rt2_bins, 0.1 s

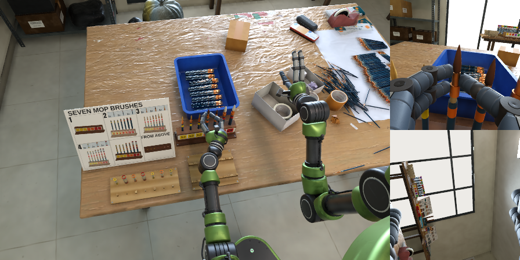R 598 -462 1159, 88 -41 26, -23 11 97, 126, tips 0 -75 146, 12 74 147, -12 74 147. L 691 -158 939, 94 -33 -3, -33 -94 0, 6, tips 0 12 145, 12 -10 146, -12 -11 147. Base. Camera 195 296 1912, 41 -32 -85, -57 -82 3

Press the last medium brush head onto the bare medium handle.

0 128 128 128 128 128 128 0 128 128 128 128 128 128 128 128 128 128 128 128 128 128 128 255 128 128 128 128 128 128 128 128 128 128 128 128
